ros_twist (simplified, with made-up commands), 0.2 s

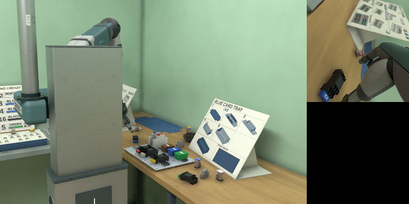R 376 -416 87, -11 -53 -84, 95 -31 7, 66, tips 15 -8 124, 15 102 125, 6 44 74. Base. Camera -1123 361 556, 84 -52 -19, -52 -85 2

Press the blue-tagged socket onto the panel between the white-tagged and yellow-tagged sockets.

twist: {linear: {x: -0.006, y: -0.050, z: -0.061}, angular: {x: 0.15, y: -0.06, z: -0.18}}
gripper: {position: 0.066}
thumb: {thumb_x: 0.000, thumb_y: 0.000, thumb_z: 0.000}
index: {index_x: 0.000, index_y: 0.000, index_z: 0.000}
middle: {middle_x: 0.000, middle_y: 0.000, middle_z: 0.000}
cmd_vel: {linear: {x: 0.000, y: 0.000}, angular: {z: 0.00}}
